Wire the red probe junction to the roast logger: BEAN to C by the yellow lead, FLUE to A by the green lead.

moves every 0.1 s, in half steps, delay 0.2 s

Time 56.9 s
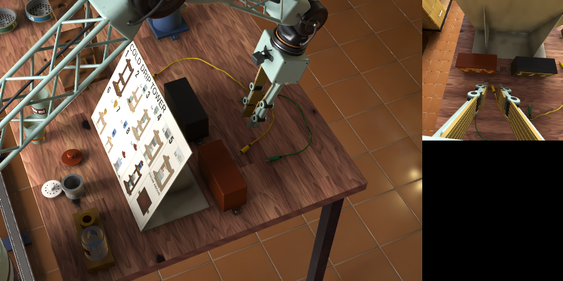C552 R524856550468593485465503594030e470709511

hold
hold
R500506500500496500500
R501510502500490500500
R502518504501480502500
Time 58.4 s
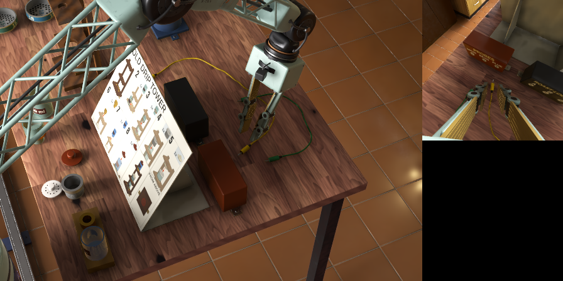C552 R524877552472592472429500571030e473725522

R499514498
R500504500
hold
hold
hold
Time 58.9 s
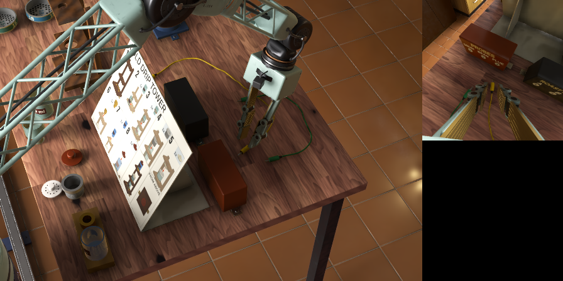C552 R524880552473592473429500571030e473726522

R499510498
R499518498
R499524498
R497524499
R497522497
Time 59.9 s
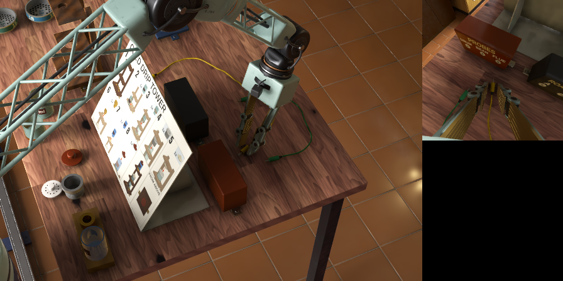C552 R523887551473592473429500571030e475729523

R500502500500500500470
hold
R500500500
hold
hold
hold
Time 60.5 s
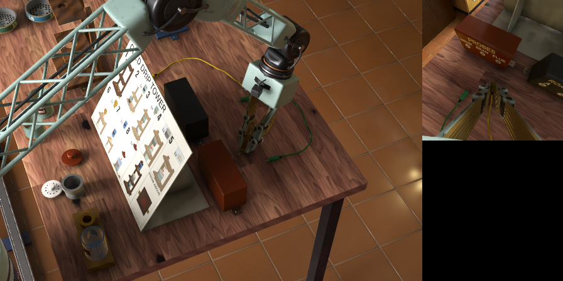C552 R523887551473592473429500571012e475729523

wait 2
R501486497
R501470493
R503456481500504500500
R507456469500512500500
R509474455499522503500
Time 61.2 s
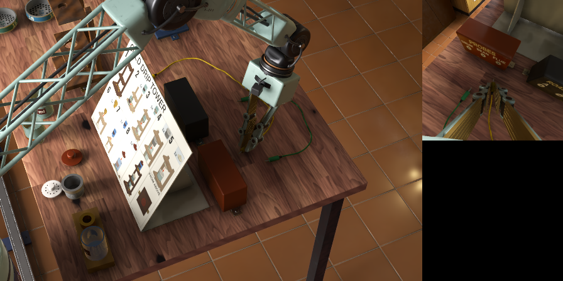C552 R523883550473593473430500571012e474725521

R515494446499532503500
R516506446501536502500
R515506446501534502500
R509506455500526500500
R500506468500518500500
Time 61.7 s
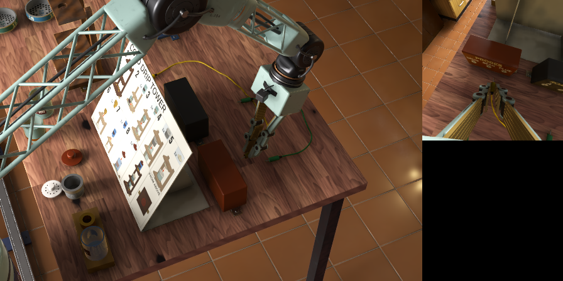C552 R527879537467593481450500586012e480721508

R489502479497510499500
R482500483
R485500489
R491498495500500500500
hold
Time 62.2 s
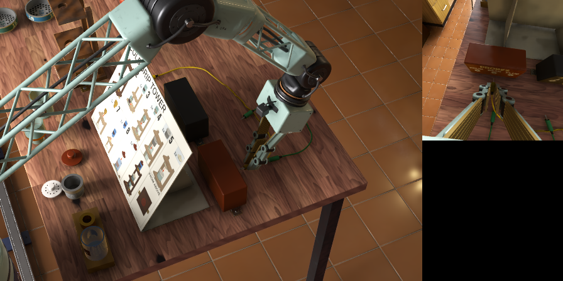C552 R525880530465593485460500592012e480718504

hold
R500500500
hold
R499500498
R495500498501500497500
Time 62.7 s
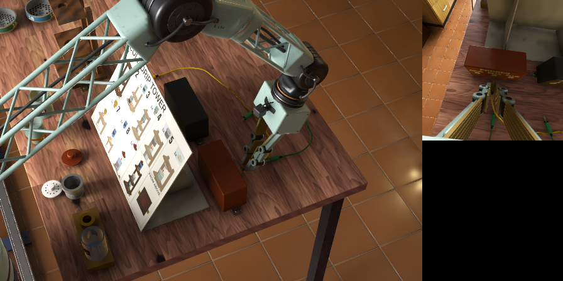C552 R524880529465592485461500592012e480717503

R490500496
R487500495501502497500
R486502493
R484498493
R482498492
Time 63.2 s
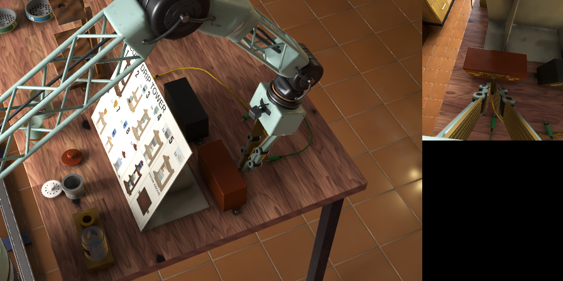C552 R521880528467593486461500592012e479714503

R479498491
R478500489
R479502491
hold
hold
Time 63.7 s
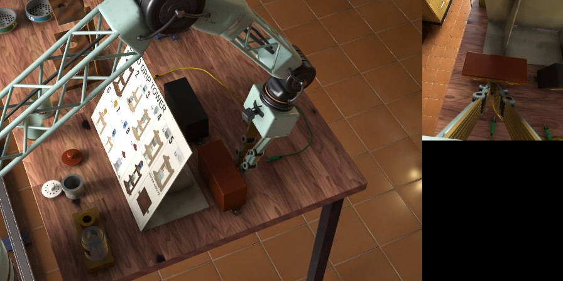C552 R518880527468594487461500592012e477711502

R490502496
hold
R495502498
R497502499
R500502500
R500502500
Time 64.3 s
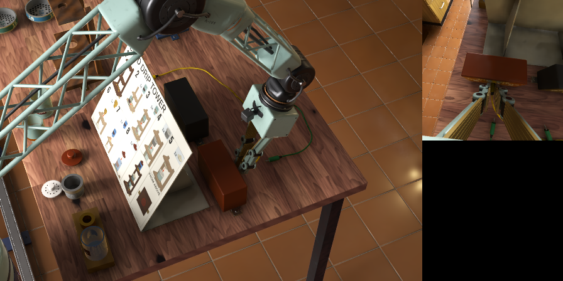C552 R518880527467594486461500592012e477712502

hold
hold
R500502500502500499518
hold
hold
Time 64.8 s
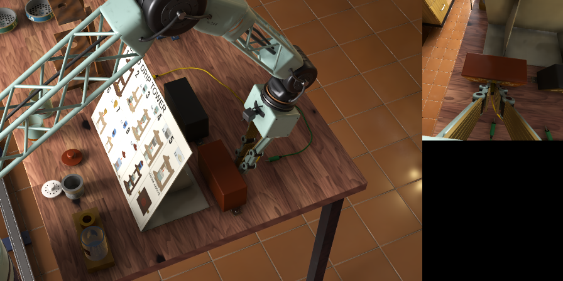C552 R518880527467593486461500592012e478712502

hold
hold
hold
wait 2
R508484503
R513468510
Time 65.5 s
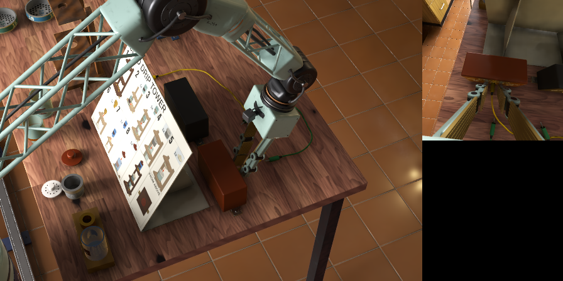C552 R518880527467593486461500592030e478712502

R510456530
R501456556
R483468580498498501500
R467488594
R460500601
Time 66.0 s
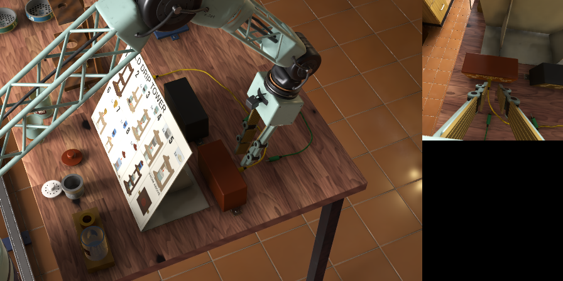C552 R520871536467593487461500592030e473710507

R457498600
R457496600501498502500
R457500600
R457500600
R460498601
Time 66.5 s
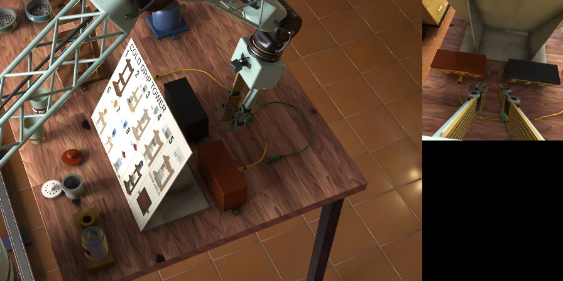C552 R509869563467593484459501591030e465714523

R460498601503500501500
R459500599
R457498600
R457498600503500501500
R454500597
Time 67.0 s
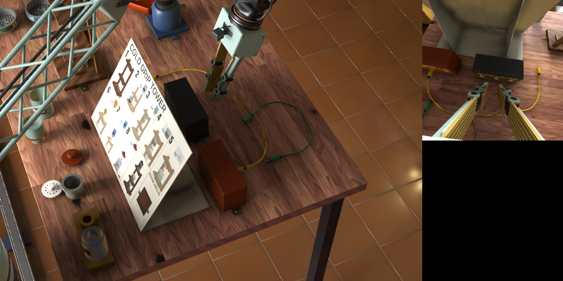C552 R497869590467593483459502591030e457721539

R447500591
R431502578503500501500
R416506563504498500500
R403508542
R400508526503500501500
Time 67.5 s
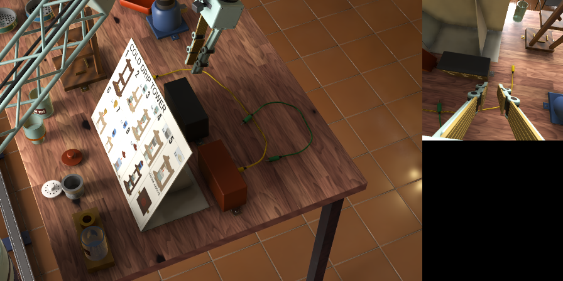C552 R482869614467593483458502591030e446727552

R409520516
R423534508
R451542501502500504500
R475542497
R495530498
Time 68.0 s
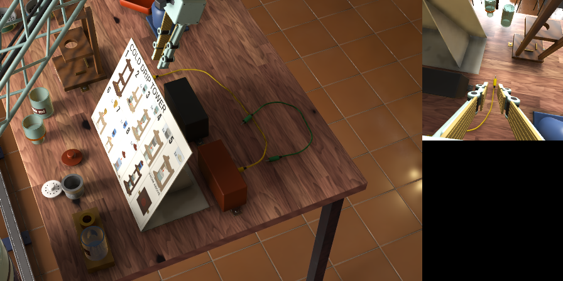C552 R458875620467593483457501590030e435723558

R497514497
R499506498
hold
hold
hold
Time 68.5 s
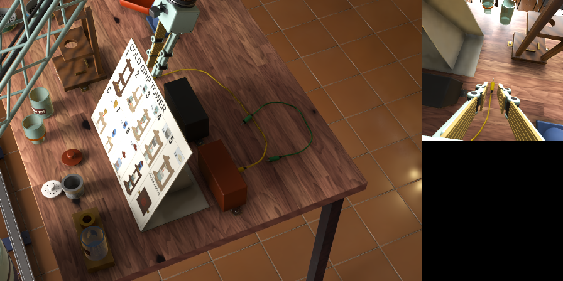C552 R456880619466593484457500590030e435725559

R499508498
R497518499
R497524497
R495524498
R495520498
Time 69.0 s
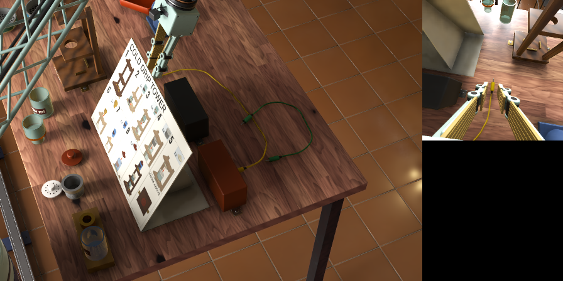C552 R456884619466592484457500590030e436727559

R497516499
R500510500
R500504500
hold
hold
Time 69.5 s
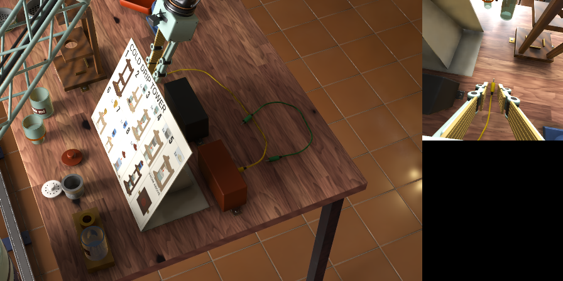C552 R455887619466592484457500590030e436729560

R500500500500500500470
hold
hold
hold
hold
hold
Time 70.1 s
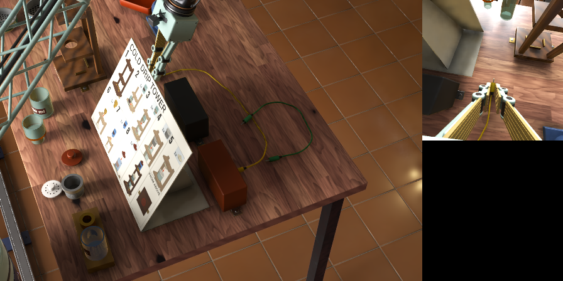C552 R455887619466592484457500590012e436729560

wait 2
R504484500
R513468499
R533454495
R554454490500502500500
R581470486
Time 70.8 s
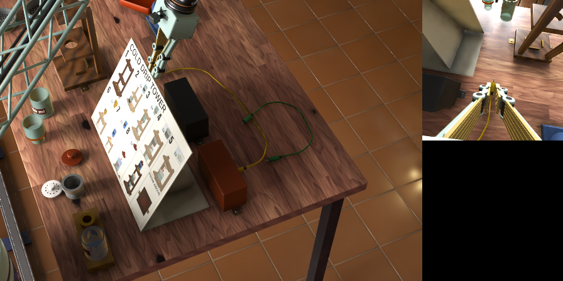C552 R457883618466593484457500590012e437725558

R596492486499502503500
R604506485498504501500
R602508479500504500500
R594508465
R586510451
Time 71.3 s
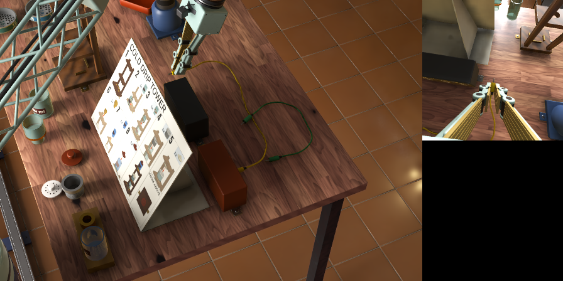C552 R480877615464592484460500591012e450734552

R559510443499502498500
R534510445
R505506459
R487502475
R484500487
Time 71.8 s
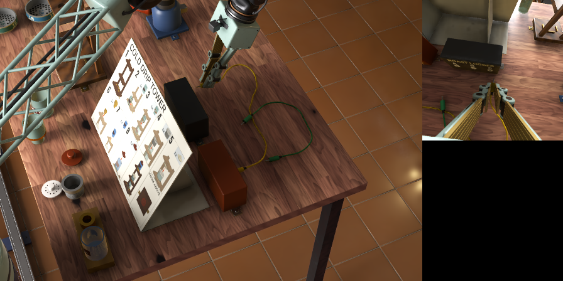C552 R497880602464592486461499592012e459734544

R489500494
hold
hold
hold
R495500498
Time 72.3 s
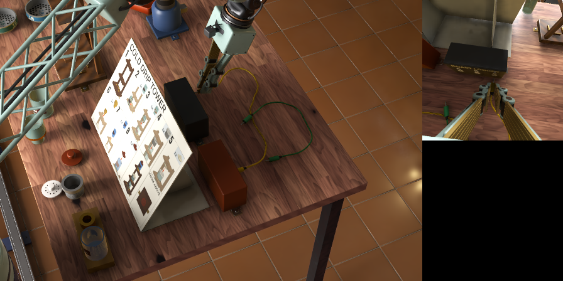C552 R494880599465592485461500592012e458731544

R490500496
R488498496
R488500496
R489500494499498503500
R489500494
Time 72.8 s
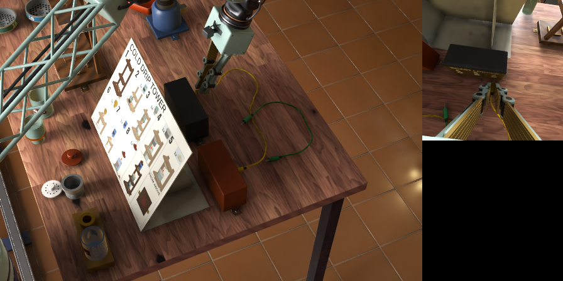C552 R492880599465592485461500592012e457729544

R486500493
R482500492
R479500491
R479500491
R482500492
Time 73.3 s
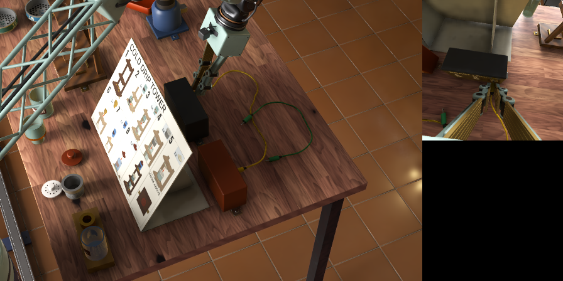C552 R489880597465592485460500592012e455726543

hold
hold
R494502496
R497502499
R500502500
